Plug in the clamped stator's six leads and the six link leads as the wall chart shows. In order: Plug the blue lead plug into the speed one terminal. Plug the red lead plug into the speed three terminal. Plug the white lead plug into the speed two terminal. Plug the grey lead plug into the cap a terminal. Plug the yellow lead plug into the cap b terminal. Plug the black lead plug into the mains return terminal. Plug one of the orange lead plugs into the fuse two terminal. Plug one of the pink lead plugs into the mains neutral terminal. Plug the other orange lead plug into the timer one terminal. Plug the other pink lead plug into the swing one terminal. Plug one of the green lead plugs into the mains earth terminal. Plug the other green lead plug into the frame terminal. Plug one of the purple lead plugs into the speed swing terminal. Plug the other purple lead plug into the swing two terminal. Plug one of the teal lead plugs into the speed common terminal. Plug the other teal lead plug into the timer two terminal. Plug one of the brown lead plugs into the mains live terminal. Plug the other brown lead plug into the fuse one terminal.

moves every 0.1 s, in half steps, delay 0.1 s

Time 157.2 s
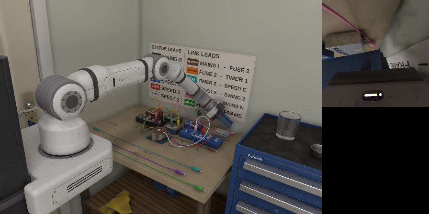C521 R598633551574561471547485587023e500552508

R431446521503502506500
R422474524503502506500
R424502522503502506500
R445530515503502506500
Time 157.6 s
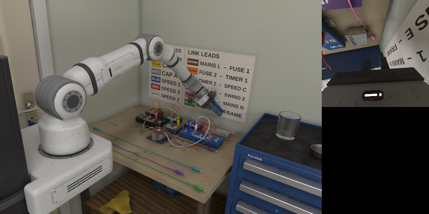C521 R584621555571565473547484587023e493535509

R472542508503502506500
R492540503504500504500
R500524500503500503500
R500512497
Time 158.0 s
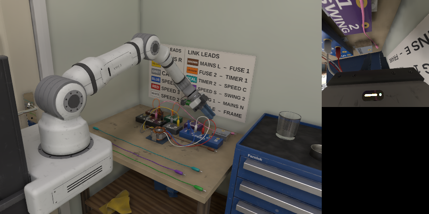C521 R576628557569568474549484586023e490536512

hold
hold
hold
R516502496
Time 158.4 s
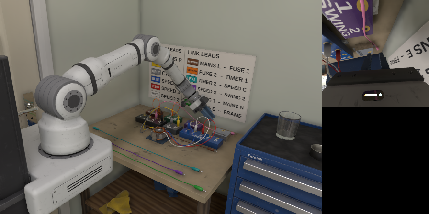C521 R576630557568568474549484586023e491537512

R531506492
R548512486501500499500
R561516482501498499500
R565524480
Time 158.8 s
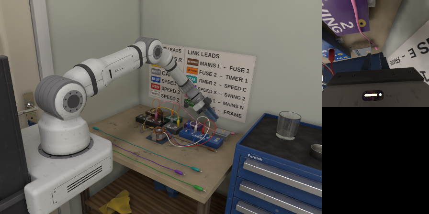C521 R582631556569568474549483586023e494540511

R562530480
R554534483500500497500
R545536486
R531536492501498499500
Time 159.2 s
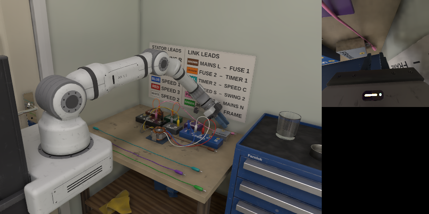C521 R596637552569568475548483586023e500551508

R520532494
R508522497
R503522497
hold
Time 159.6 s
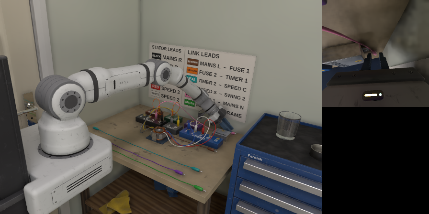C521 R600643550570568476547482586022e502560506

hold
R497506497500500500478
hold
hold
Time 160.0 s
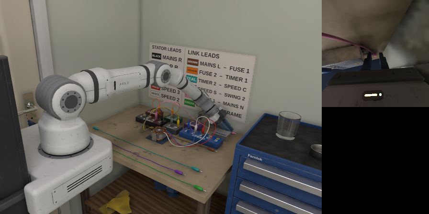C521 R601644551570568476548482586022e502561506

hold
hold
hold
hold
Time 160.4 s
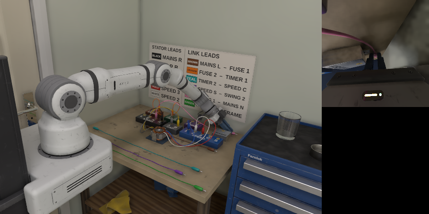C521 R600645550570567475548482586011e502561506

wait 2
R501498501
R501492501501500499500
R499482501506504497500
R496472501511508494500
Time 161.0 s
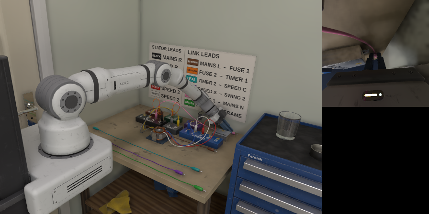C521 R601644550570567476547482586011e502560506

R494462503520512492500
R493460504527516490500
R491458506531518489500
R489460506533520490500
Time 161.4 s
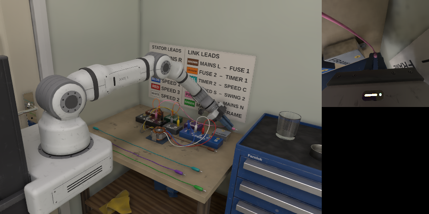C521 R600637551572566479553468578011e502551506

R484462507533520490500
R482462507533518490500
R479464507534518492500
R477466508535518493500
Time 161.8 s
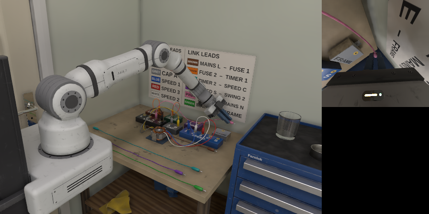C521 R597630552574565484559449563011e500540505

R475470511534518494500
R472472511534518494500
R469474511534518497500
R467476513535518499500
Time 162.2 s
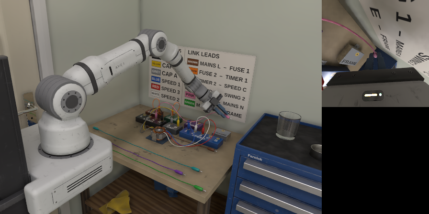C521 R591623554576565491563431536011e496530504

R467480513535518499500
R466482511535518499500
R465484513534518500500
R463484514535518502500
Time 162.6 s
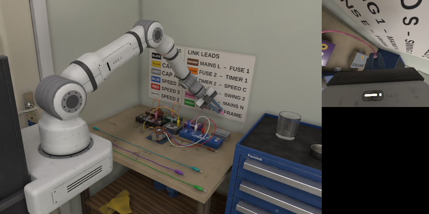C521 R584618557576565498565424508011e492522504

R462488515534520503500
R462490513535520504500
R460494514534518506500
R460494514534518506500
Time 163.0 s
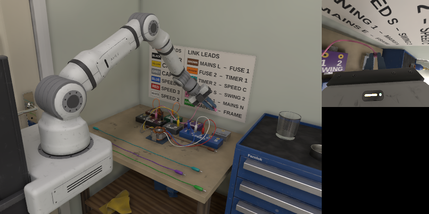C521 R576616560575566505565427480011e488516503

R460498514534518506500
R460500514534518509500
R460502514532520510500
R460502514532520510500
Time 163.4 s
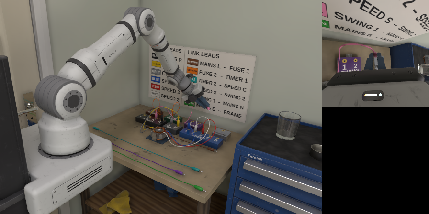C521 R567615563573567512564439454011e484511503

R460508514531520511500
R462510513532520513500
R462514513532520513500
R463516514531520514500
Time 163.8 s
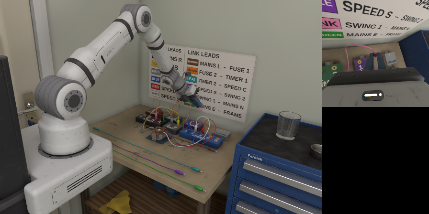C521 R559617566569570517560458432011e481509504

R467522513530520516500
R473526510530520516500
R480528506528520517500
R487524504525520517500
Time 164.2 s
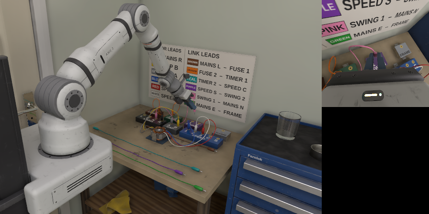C521 R552621569565572523552481417011e480509505

R496516501520518514500
R497510500514512509500
R499506499507506504500
hold
